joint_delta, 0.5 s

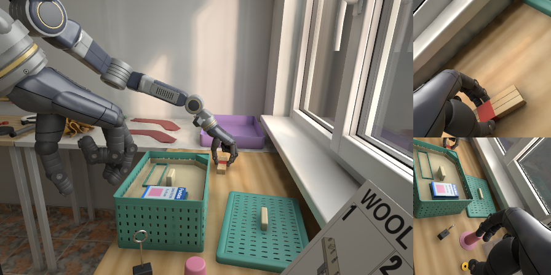R joints 78 55 -74 119 73 -82 -14, 402 -219 253, 0 0 -100, 71 71 0, 38, tips 15 20 124, 24 73 126, 7 73 125, -10 40 66, -22 39 60. L joints 62 57 -94 57 66 -33 -5, 578 399 22, -1 0 -100, -100 7 1, 27, tips 15 -23 125, 24 -65 126, 6 -66 126, -10 -40 66, -22 -39 60. Torso joints 647. Base. Camera 560 -504 403, -5 95 -30, 100 6 2

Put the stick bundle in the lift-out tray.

R501499499500499500499501t500500500m500500500r500500500l500500500 L507511499519495487515484t501485496i499505497m500505497r500500495l502500496 B500500500
